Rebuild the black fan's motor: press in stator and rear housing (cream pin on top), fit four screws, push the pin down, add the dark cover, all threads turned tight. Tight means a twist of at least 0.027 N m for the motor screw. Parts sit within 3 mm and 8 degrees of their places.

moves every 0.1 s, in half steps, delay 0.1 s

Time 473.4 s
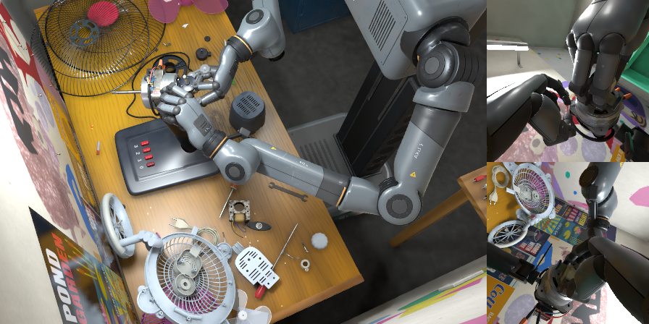C568 R479744391405528488512501401029t515524623i526570625m506570626r486543557e529753505 L467740378417539540522589460006t517468608i526434612m506456575r487459566e595745326

Li500505497
hold
L502504501
L503514499i500501500
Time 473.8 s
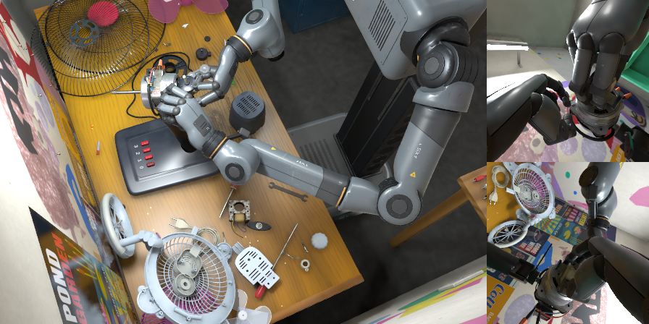C568 R479744391405528488512501401029t515524623i526570625m506570626r486543557e529753505 L467740377417539540522589460004t517468608i525439609m506456575r487459566e596745326

L499516502
L492510505
L491502506
L493500508
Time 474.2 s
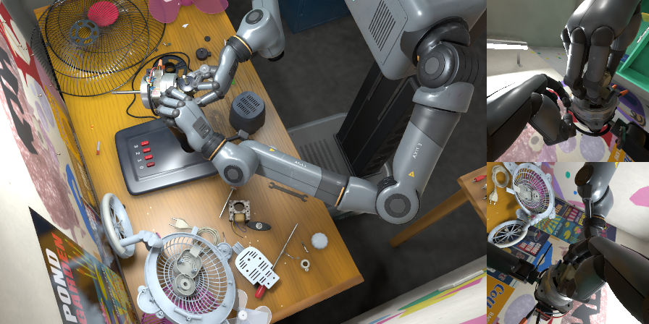C568 R479744391405528489512501401029t515524623i526570625m506570626r486543557e529753505 L466742377417538541522589460003t517468608i525440608m506456575r487459566e595746327

L494498510
L494498510i500498501
L495496511i500497502
R504498505 L495494511i500495503
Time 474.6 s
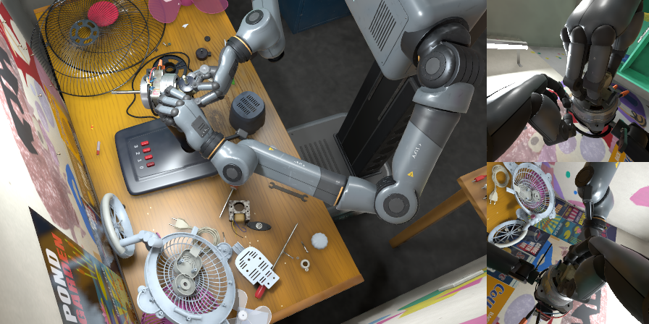C568 R479744391405528489512501401029t515524623i526570625m506570626r486543557e529753505 L466742378417538540522589460002t517468608i525443606m506456575r487459566e594746327

L494492513
L495490511i501494504
L501490510i501493505
L507488504i501491505
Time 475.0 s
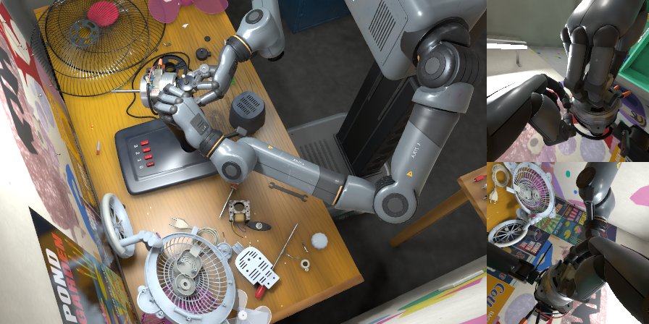C568 R479744392405528489512501401029t515524623i526570625m506570626r486543557e529753505 L465740379417538541522589460002t517468608i525443607m506456575r487459566e594746327

L509494496i501491505
L509500494
R503498502 L506500494
Li500499500
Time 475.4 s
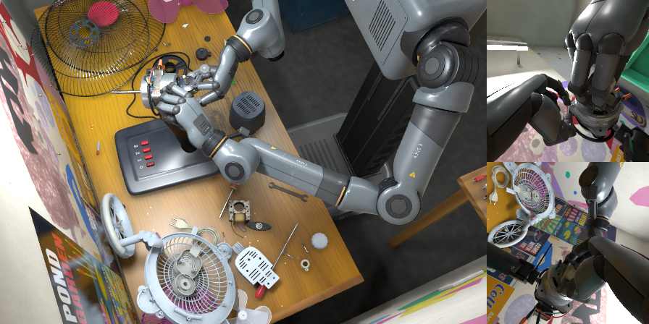C568 R479744391405528489512501401029t515524623i526570625m506570626r486543557e529753505 L467740378417539540522589460006t517468608i526434612m506456575r487459566e595745326

Li500503499
Li500505498
Li500504498
L502506501
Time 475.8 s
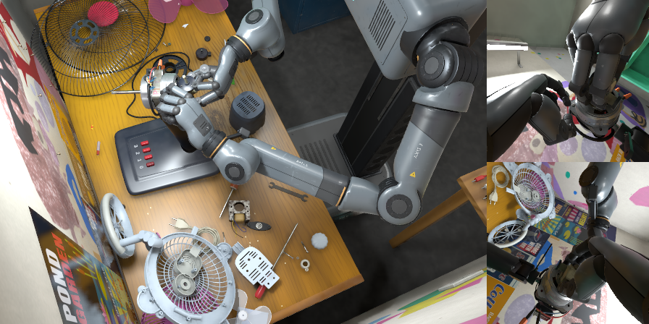C568 R479744391405528489512501401029t515524623i526570625m506570626r486543557e529753505 L467740377417539540522589460004t517468608i525438610m506456575r487459566e595745326

L502514501i500501499
L498514503
L492508505
L491504506
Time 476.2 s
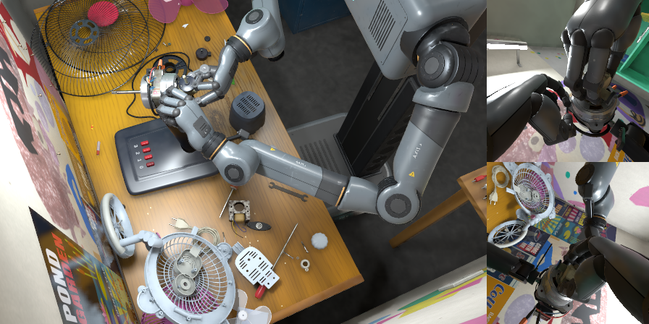C568 R479744391405528489512501401029t515524623i526570625m506570626r486543557e529753505 L466742378417538541522589460003t517468608i525440608m506456575r487459566e595746327

L493502508
L494500510
L494498510i500499502
R504498505 L494496510i500498503
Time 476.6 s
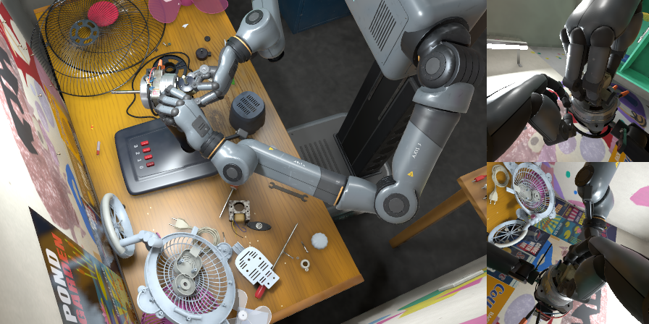C568 R479744391405528489512501401029t515524623i526570625m506570626r486543557e529753505 L466742378417538541522589460002t517468608i525442607m506456575r487459566e594746327

L494494510i500496503
L495494511i500495504
L495492511i501494504
L500492507i501492505
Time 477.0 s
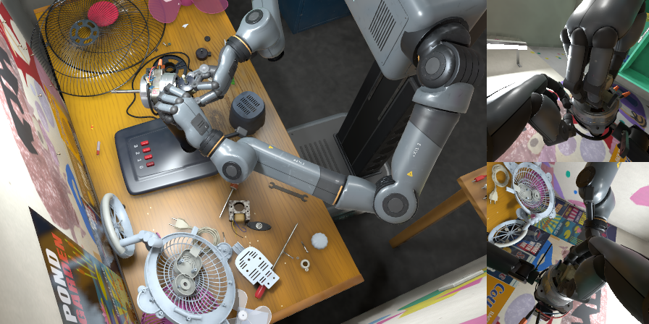C568 R479744391405528489512501401029t515524623i526570625m506570626r486543557e529753505 L465741379417539540522589460001t517468608i525444606m506456575r487459566e594746327

L505490503
L507494497i501491505
L507500492
R505498503 L506500494
